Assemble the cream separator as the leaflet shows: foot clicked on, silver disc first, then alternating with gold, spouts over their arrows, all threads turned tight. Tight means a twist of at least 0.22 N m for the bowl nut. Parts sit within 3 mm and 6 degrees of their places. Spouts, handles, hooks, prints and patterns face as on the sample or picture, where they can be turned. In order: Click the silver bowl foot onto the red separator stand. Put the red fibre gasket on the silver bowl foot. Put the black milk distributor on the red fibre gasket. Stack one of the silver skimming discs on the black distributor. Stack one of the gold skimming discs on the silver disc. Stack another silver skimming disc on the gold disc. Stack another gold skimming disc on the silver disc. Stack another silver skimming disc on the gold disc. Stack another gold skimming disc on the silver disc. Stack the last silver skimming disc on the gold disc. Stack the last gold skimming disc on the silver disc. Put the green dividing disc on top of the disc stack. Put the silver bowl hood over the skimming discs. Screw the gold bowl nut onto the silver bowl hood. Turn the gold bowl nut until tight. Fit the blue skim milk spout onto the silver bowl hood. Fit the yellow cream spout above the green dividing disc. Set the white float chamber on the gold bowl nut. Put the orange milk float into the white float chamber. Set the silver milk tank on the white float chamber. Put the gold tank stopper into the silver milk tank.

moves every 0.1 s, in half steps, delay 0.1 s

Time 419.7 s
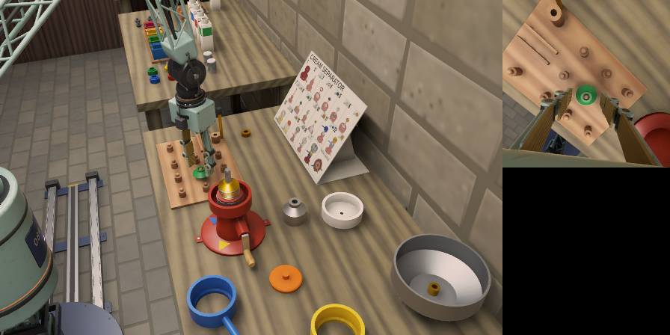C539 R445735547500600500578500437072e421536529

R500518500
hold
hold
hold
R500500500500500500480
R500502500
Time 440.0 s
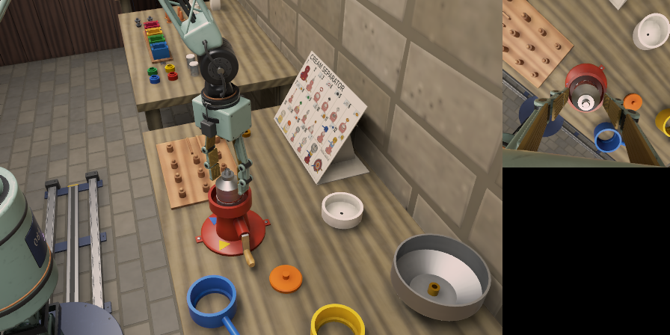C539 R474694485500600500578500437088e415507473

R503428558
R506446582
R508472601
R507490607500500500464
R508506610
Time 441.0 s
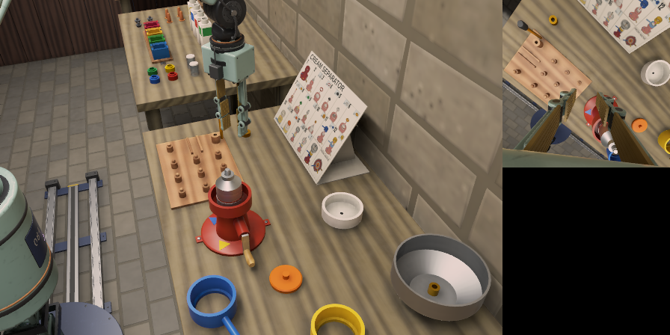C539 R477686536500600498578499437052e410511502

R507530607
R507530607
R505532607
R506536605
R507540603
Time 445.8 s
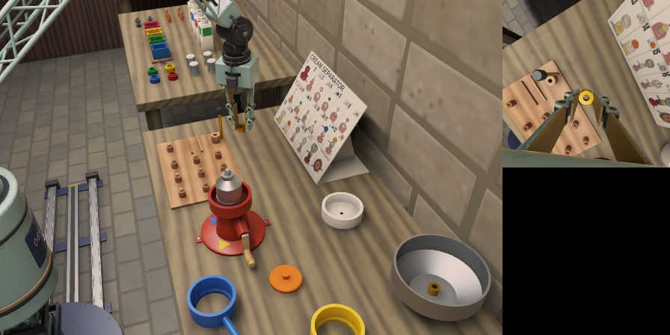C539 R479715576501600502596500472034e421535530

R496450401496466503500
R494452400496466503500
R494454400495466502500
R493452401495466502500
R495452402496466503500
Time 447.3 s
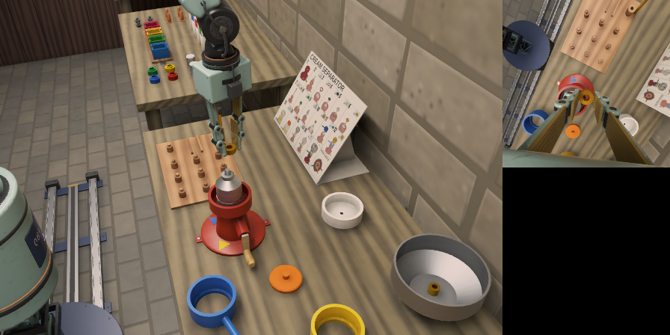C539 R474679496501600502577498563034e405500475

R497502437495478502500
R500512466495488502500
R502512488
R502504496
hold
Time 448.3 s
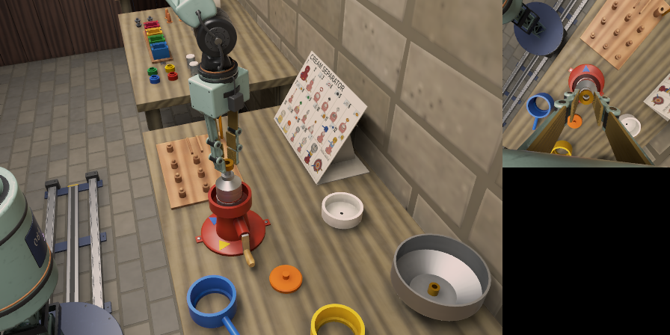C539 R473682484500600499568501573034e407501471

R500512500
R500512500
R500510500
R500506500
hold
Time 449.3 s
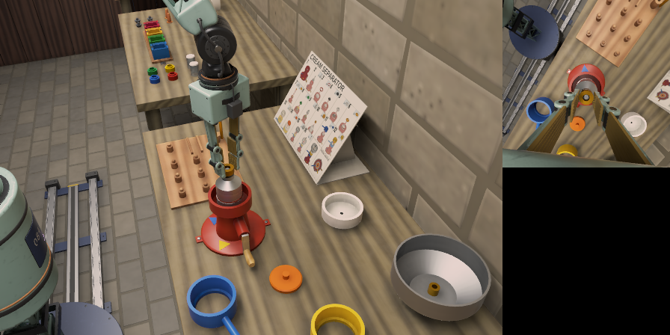C539 R473685484500600500580500560034e409502472

R500502500500582500500
R500502500500584500500
R500502500500582500500
R500502500500582500500
R500502500500582500500
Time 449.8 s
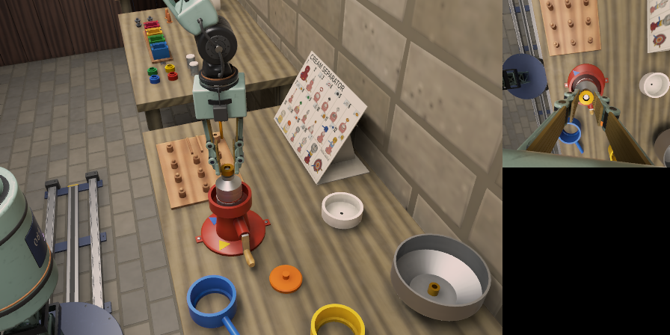C539 R473685484500600500599500489034e409502471

R500502500500584500500
R500502500500582500500
R500502500500582500500
R500502500500582500500
R500502500500584500500
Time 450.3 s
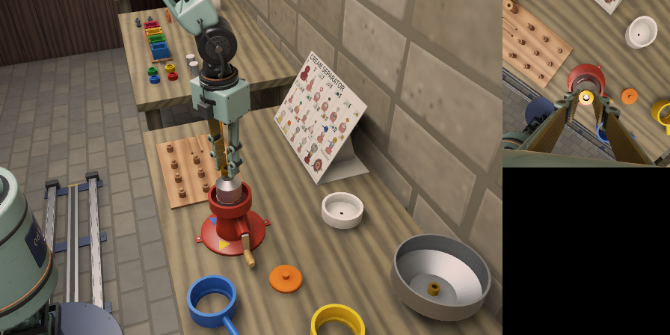C539 R473685484500600500563500422034e409502471

R500502500500582500500
R500502500500582500500
R500502500500582500500
R500502500500582500500
R500502500500582500500
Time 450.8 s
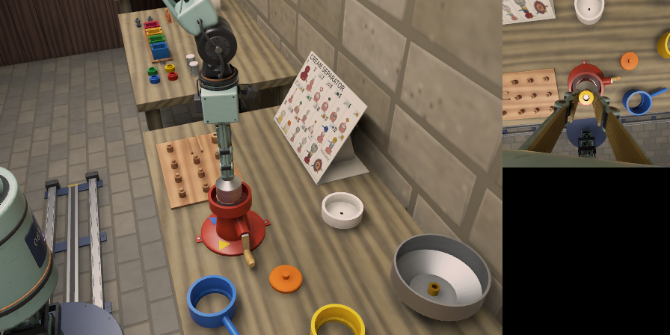C539 R473685484500600500490500401034e409502471

R500502500500584500500
R500502500500582500500
R500502500500582500500
R500500500500582500500
R500500500500582500500
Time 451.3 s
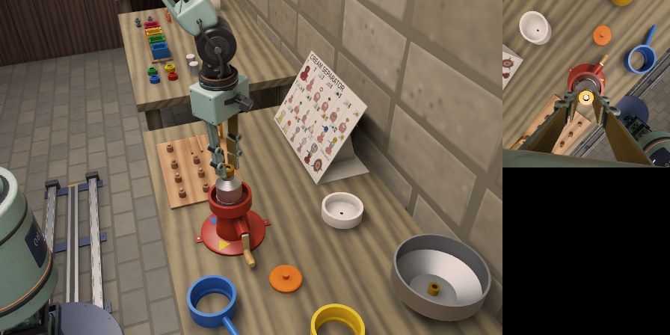C539 R473685484500600500423500436034e409502471

R500500500500582500500
R500500500500582500500
R500500500500582500500
R500500500500582500500
R500500500500582500500
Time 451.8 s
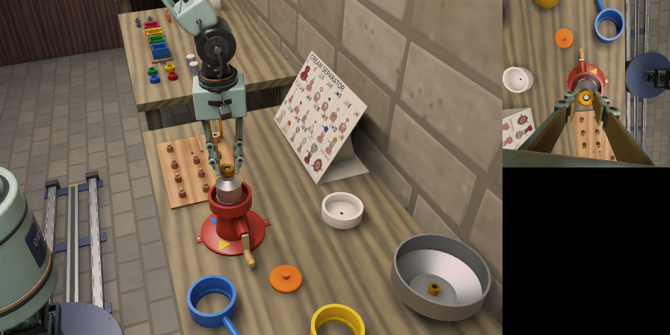C539 R473685484500600500400500508034e409502471

R500500500500584500500
R500500500500582500500
R500500500500582500500
R500500500500580500500
R500500500500568500500
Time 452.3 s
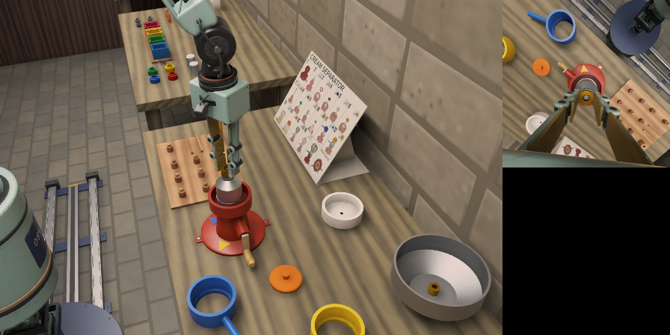C539 R473685484500600500435500576034e409502471

R500502500500550500511
R500502500500528500500
R500502500500510500500
hold
hold
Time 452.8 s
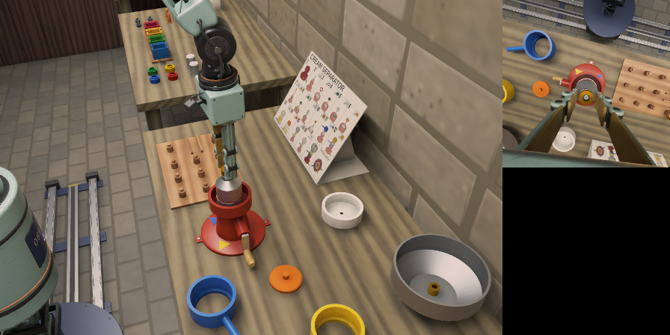C539 R473686484500600500462500593046e409502472

R500500500500486500500
R500500500500470500500
R500500500500448500500
R500500500500430500500
R500500500500422500500
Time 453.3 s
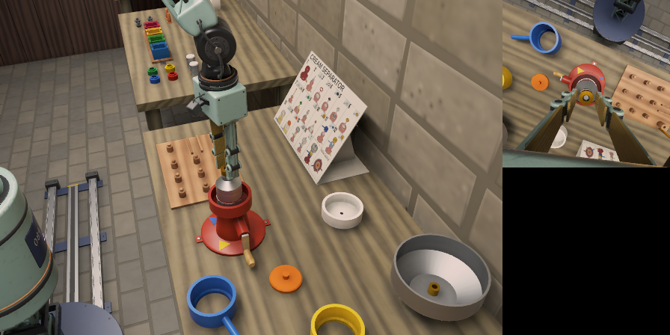C539 R473686484500600500437500578046e409502471

R500500500500420500500
R500500500500418500500
R500500500499418502500
R500500500499420502500
R502500501500420500500
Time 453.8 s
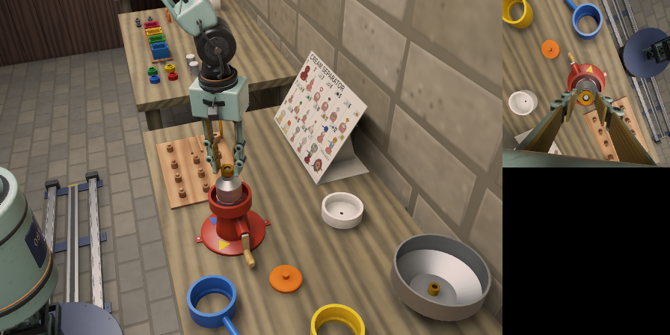C539 R473686484500600500401500513046e410503472

R500500500500420500500
R500500500500420500500
R500500500500420500500
R500500500500418500500
R500500500500418500500
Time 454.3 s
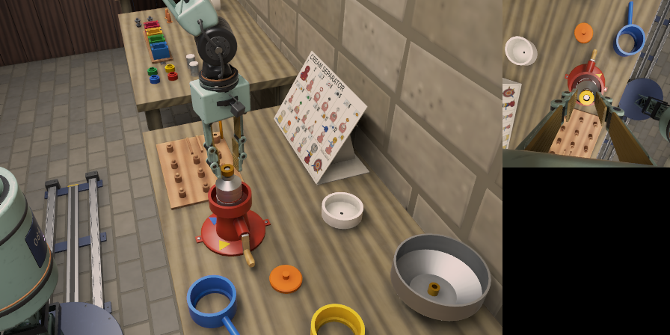C539 R473686484500600500419500441046e410502472

R500500500500420500500
R500500500500420500500
R500500500500420500500
R500500500500420500500
R500500500500420500500
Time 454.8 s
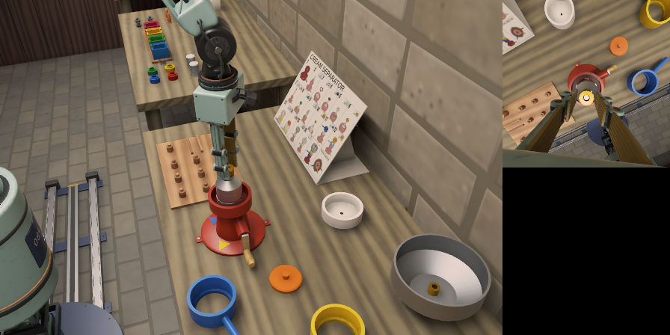C539 R473686484500600500482500402046e409502471

R500500500500420500500
R500500500500418500500
R500500500500418500500
R500500500500420500500
R500500500500420500500
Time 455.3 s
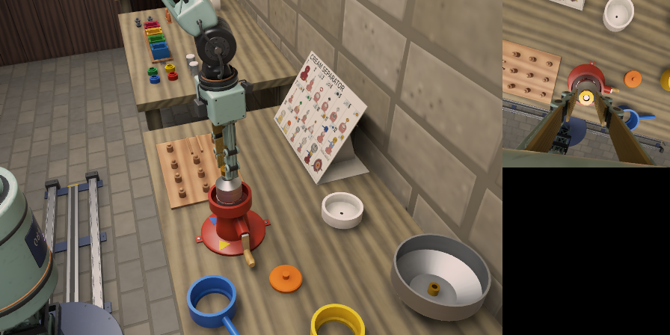C539 R473686484500600500556500417046e410502471

R500500500500420500500
R500500500500420500500
R500500500500418500500
R500500500500418500500
R500500500498420499500
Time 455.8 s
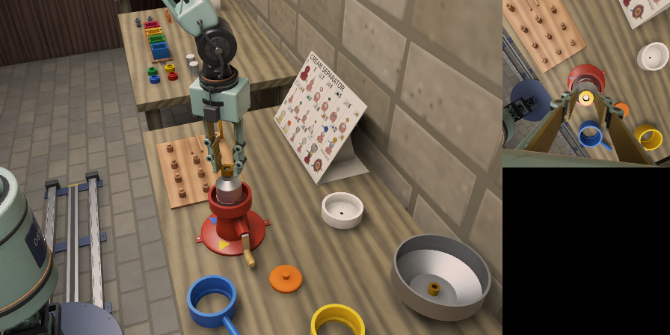C539 R473686484500600500598500479046e410502471

R500500500498420499500
R500500500500420500500
R501500498500420500500
R500500500500420500500
R500500500500428500500
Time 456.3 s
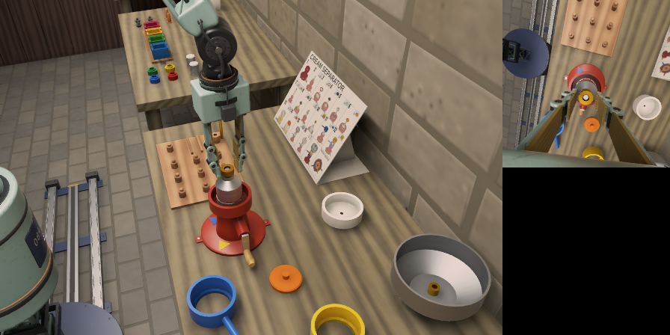C539 R473686484500600500586500552046e410502472

R500500500500444500500
R500500500500464500500
R500500500500484500500
R500500500
hold
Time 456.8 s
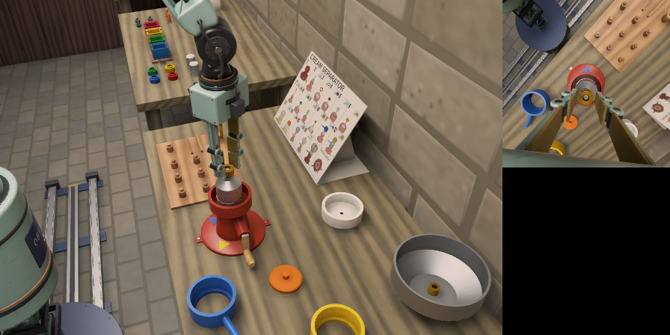C539 R474686484500600500561500580046e410502472

R500500500500502500476
R500500500
hold
hold
hold
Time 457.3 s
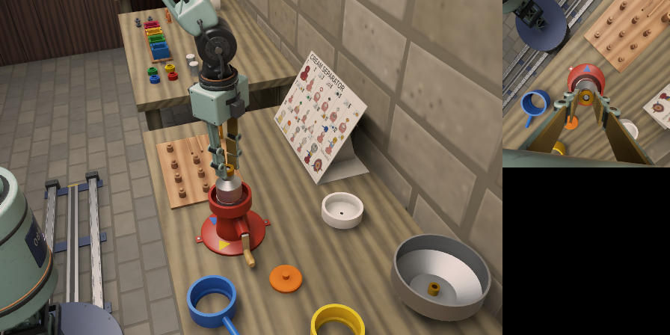C539 R473686484500600500561500579035e410502472

hold
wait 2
R500500500500516500500
R500502500500534500500
R500502500500556500500
R500502500500572500500
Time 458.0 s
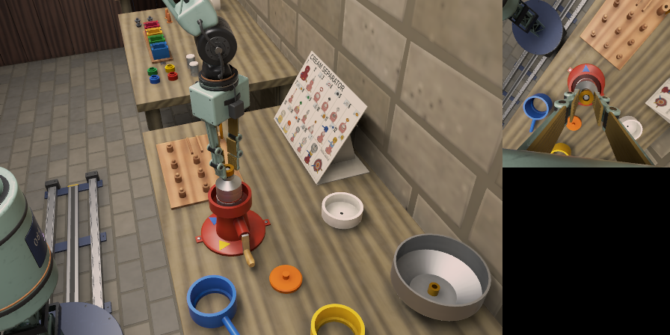C539 R473686484500600500574500567034e410502472

R500502500500580500500
R500500500500580500500
R500500500500580500500
R500500500500582500500
R500500500500582500500
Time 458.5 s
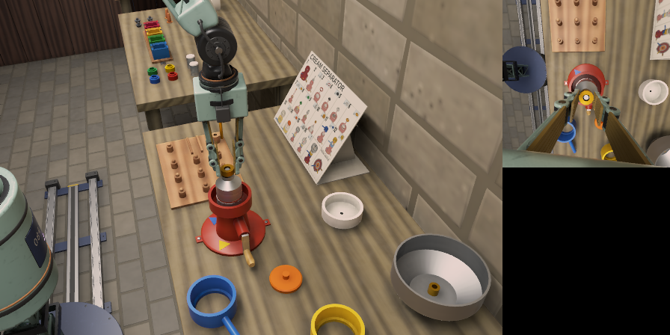C539 R473686484500600500600500499034e410503471

R500500500500580500500
R500500500500580500500
R500500500500582500500
R500500500500582500500
R500500500500580500500
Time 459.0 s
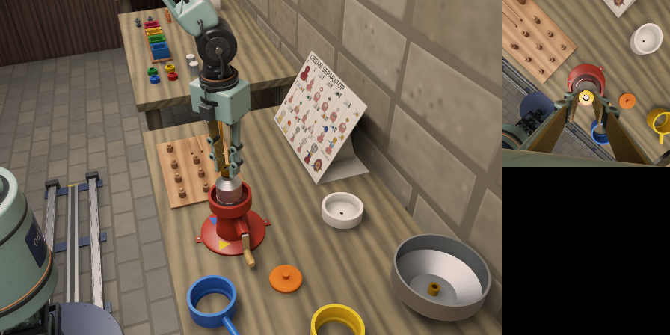C539 R473686484500600500571500430034e410503471

R500500500500580500500
R500500500500582500500
R500500500500580500500
R500500500500580500500
R500500500500580500500
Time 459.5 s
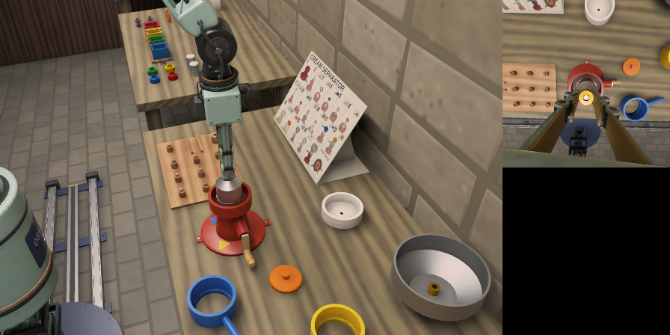C539 R473686484500600500503500400034e410503471

R500500500500582500500
R500500500500582500500
R500500500500580500500
R500500500500580500500
R500500500500582500500
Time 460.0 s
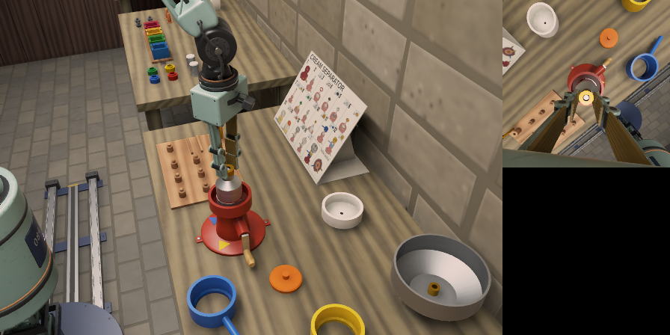C539 R473686484500600500433500426034e410503471

R500500500500580500500
R500498500500580500500
R500498500500582500500
R500498500500582500500
R500498500500580500500
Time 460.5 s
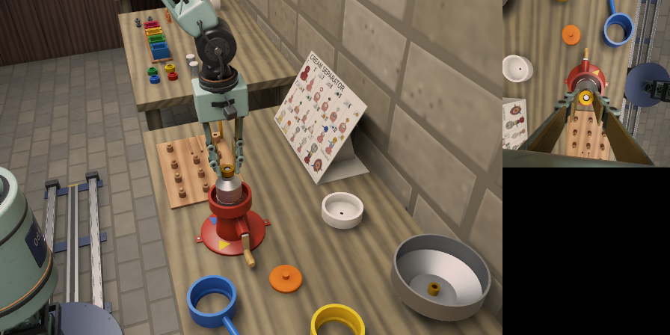C539 R473686484500600500400500493034e410503471

R500498500500580500500
R500498500500582500500
R500498500500582500500
R500498500500580500500
R500498500500580500500
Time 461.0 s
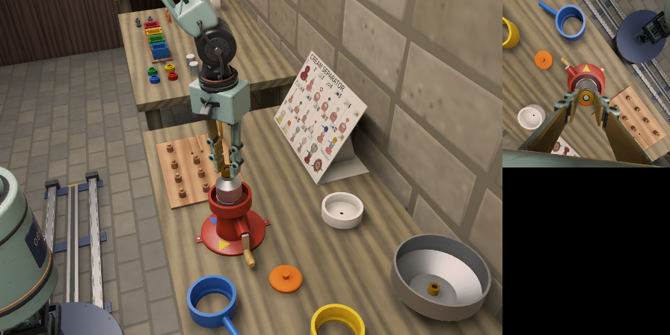C539 R473686484500600500423500564034e410503471

R500498500500570500500
R500500500500552500511
R500500500500532500500
hold
hold
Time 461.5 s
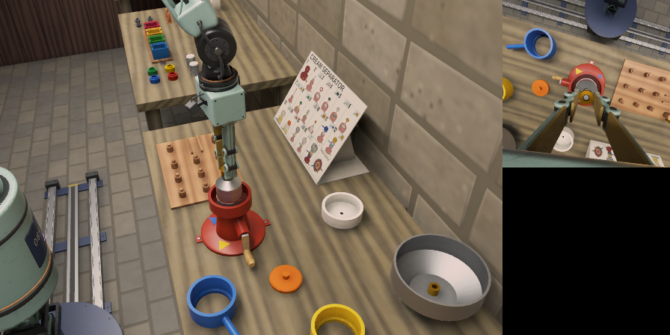C539 R473686484500600500462500593042e410503471

hold
R500500500500490500500
R500500500500474500500
R500500500500452500500
R500500500500434500500
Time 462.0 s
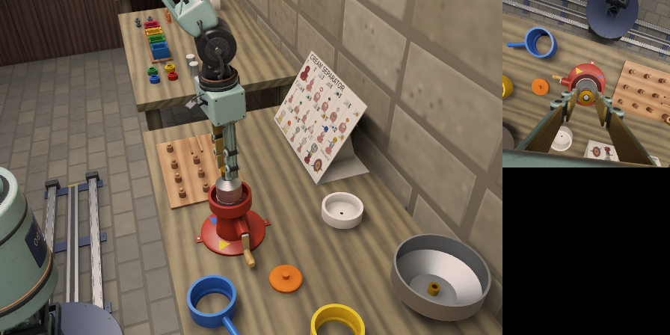C539 R473686484500600500450500587046e410503471

R500500500500422500500
R500500500500418500500
R500500500500420500500
R500500500500420500500
R500500500500420500500
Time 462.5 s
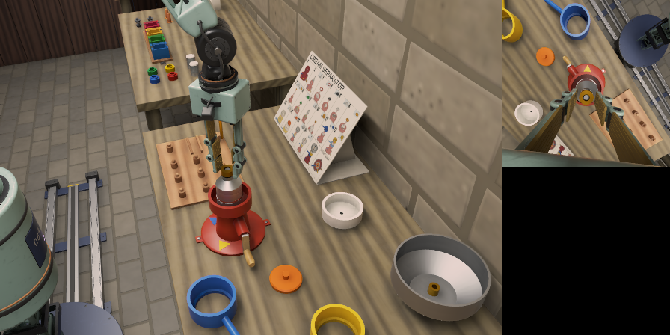C539 R473686484500600500405500531046e410503471

R500500500500420500500
R500500500500418500500
R500500500500418500500
R500500500500420500500
R500500500500420500500
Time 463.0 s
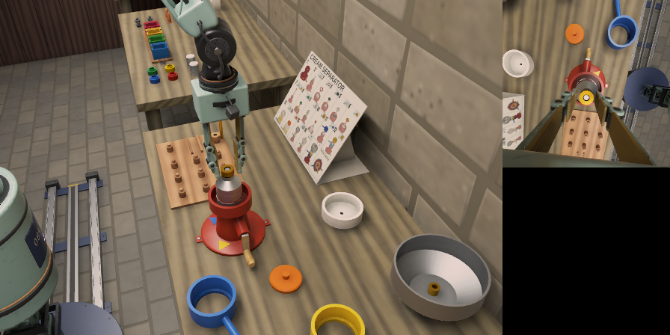C539 R473686484500600500410500457046e410503471

R500500500500420500500
R500500500500420500500
R500500500500420500500
R500500500498418499500
R500500500498418499500
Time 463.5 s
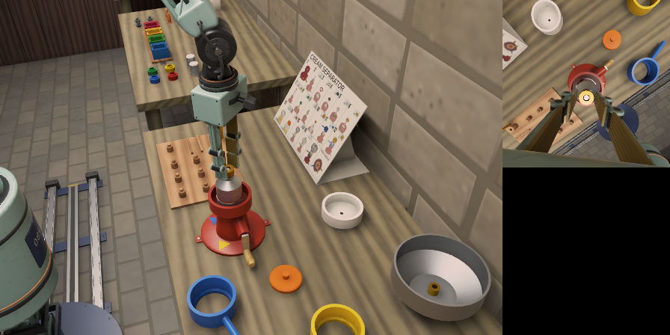C539 R473686484500600500464500407046e410503471

R500500500500420500500
R501500498500420500500
R500500500500420500500
R499500502500420500500
R500500500500420500500
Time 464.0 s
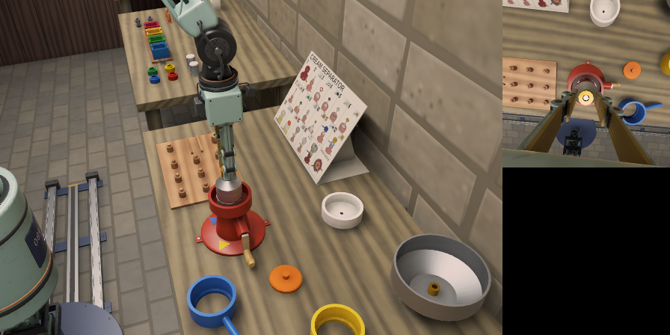C539 R473686484500600500539500408046e410503471

R500500500500418500500
R500500500500418500500
R500500500500420500500
R500500500500420500500
R500500500500420500500
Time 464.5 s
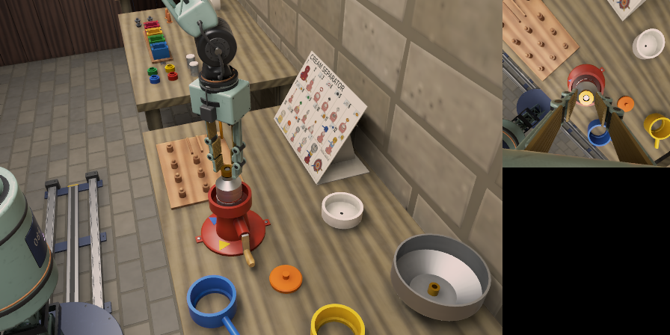C539 R473686484500600500592500461046e410503471

R500500500500420500500
R500500500500420500500
R500500500500418500500
R500500500500418500500
R500500500500420500500
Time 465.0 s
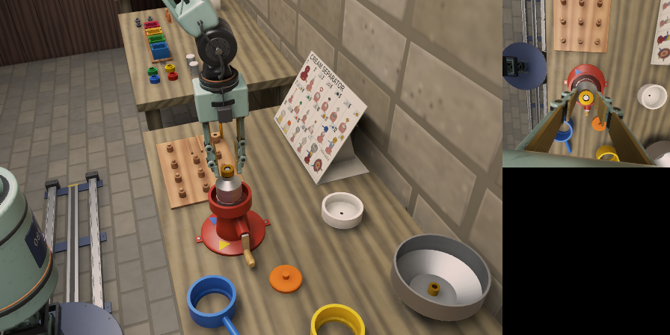C539 R473686484500600500594500535046e410503471

R500500500500426500500
R500500500500440500500
R500500500500460500500
R500500500500482500500
hold
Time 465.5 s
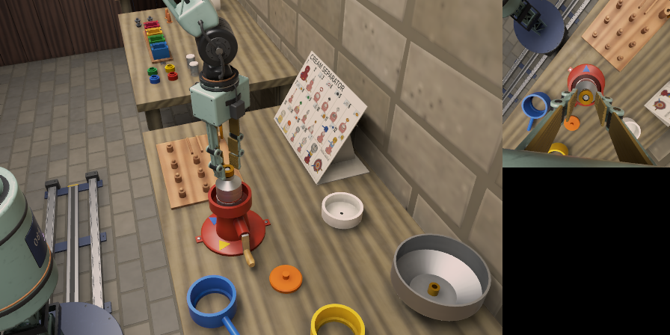C539 R473686484500600500562500579046e410503471

R498500499500500500500
R500500500500500500476
R500500500
hold
hold
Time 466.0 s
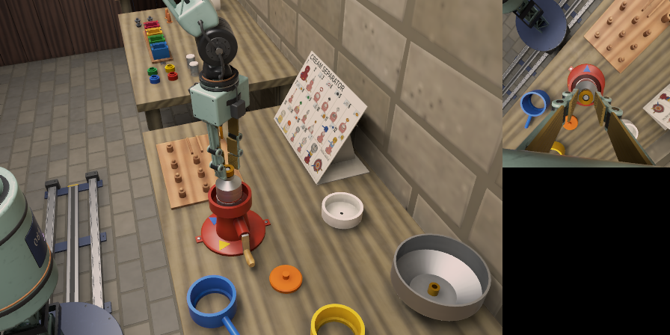C539 R473686484500600500561500579035e410503471

hold
hold
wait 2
R500502500500516500500
R500502500500536500500
R500502500500556500500
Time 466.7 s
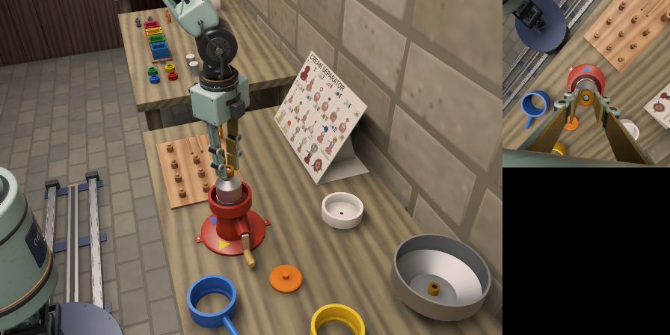C539 R473686484500600500567500574034e410503471

R500502500500572500500
R500502500500580500500
R500502500500582500500
R500502500500582500500
R500502500500582500500
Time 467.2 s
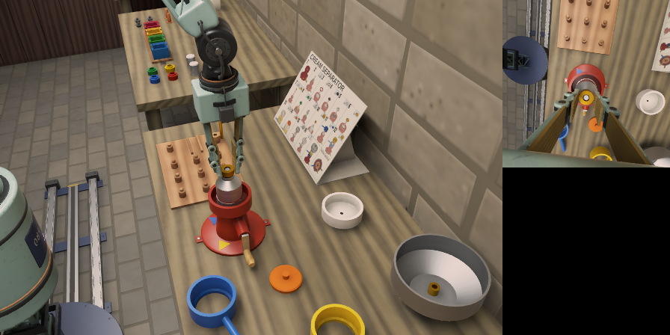C539 R473686484500600500599500514034e410503471

R500502500500580500500
R500502500500580500500
R500502500500582500500
R500502500500582500500
R500502500500580500500
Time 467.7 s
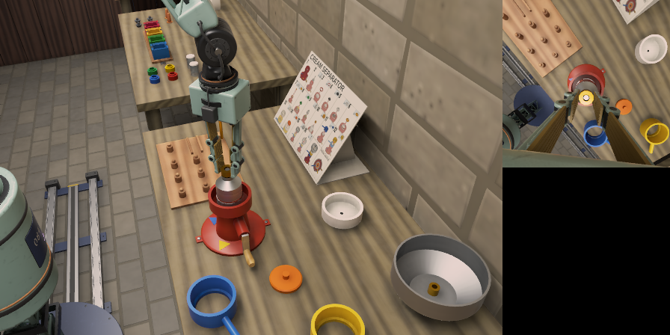C539 R473686484500600500581500441034e410503471

R500500500500580500500
R500500500500582500500
R500500500500582500500
R500500500500580500500
R500500500499580502500
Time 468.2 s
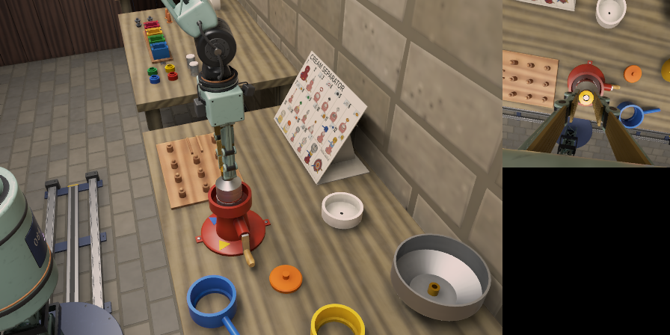C539 R473686484500600500518500402034e410503471

R500500500499582502500
R500500500500582500500
R500500500498580499500
R500500500500580500500
R500500500500582500500
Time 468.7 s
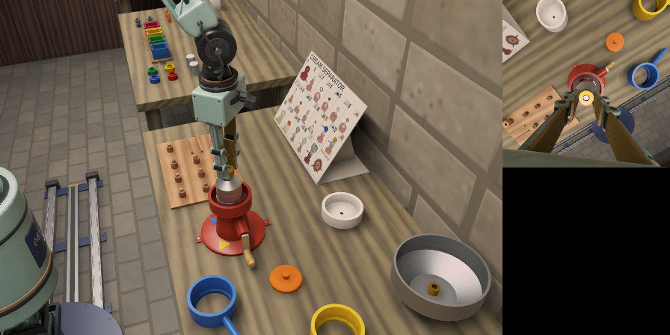C539 R473686484500600500445500417034e410503471

R500500500500582500500
R500500500500580500500
R500500500500580500500
R500500500500582500500
R500500500500582500500
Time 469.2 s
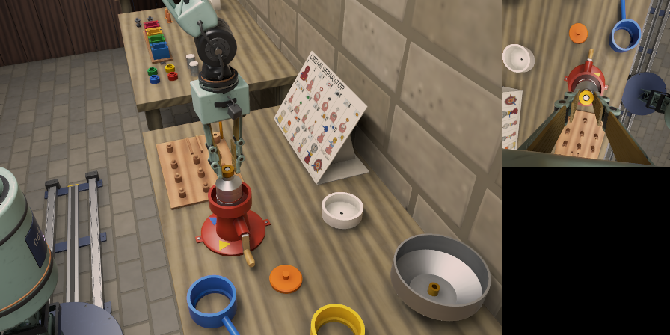C539 R473686484500600500402500478034e410503472

R500500500500580500500
R500500500500580500500
R500500500500580500500
R500500500500582500500
R500500500500582500500
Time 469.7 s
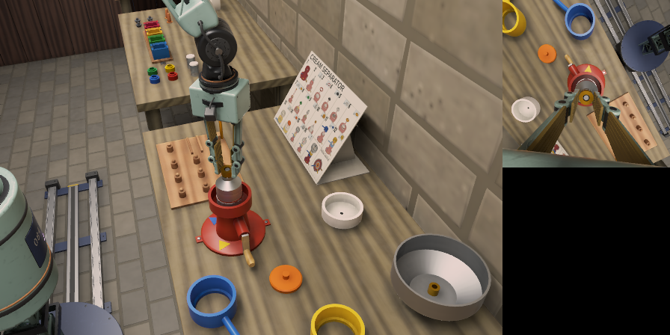C539 R473686484500600500414500552034e410503472

R500498500500580500500
R500500500500570500500
R500500500500552500511
R500500500500532500500
hold
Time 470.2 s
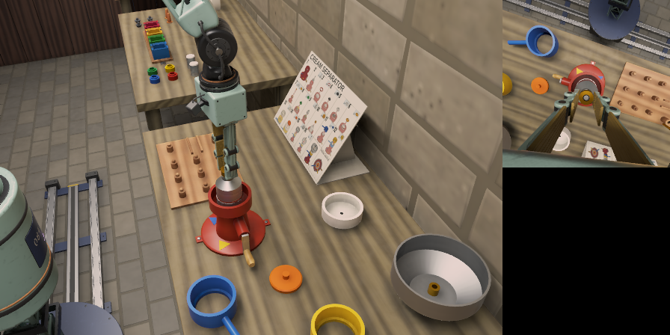C539 R473686484500600500461500592038e410503472

hold
hold
R500500500500490500500
R500500500500474500500
R500500500500452500500
